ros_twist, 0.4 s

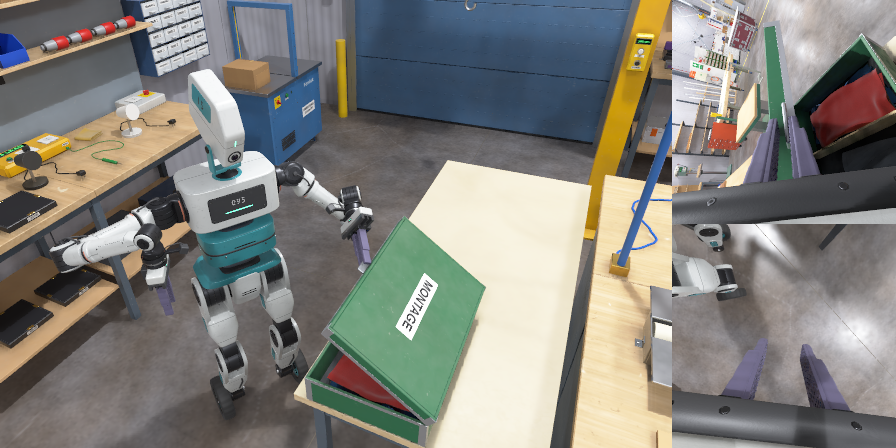R 331 -320 267, 0 0 -100, 94 -34 0, 45. L 561 243 344, 86 -34 -38, -49 -31 -81, 14. Base. Camera 1574 -399 1319, -72 39 -57, 50 86 -4

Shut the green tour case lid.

right_twist: {linear: {x: 0.000, y: 0.000, z: 0.000}, angular: {x: 0.00, y: 0.00, z: 0.00}}
right_gripper: {position: 0.045}
left_twist: {linear: {x: -0.051, y: -0.032, z: -0.087}, angular: {x: 0.15, y: -0.22, z: 0.00}}
left_gripper: {position: 0.013}
cmd_vel: {linear: {x: 0.000, y: 0.000}, angular: {z: 0.000}}
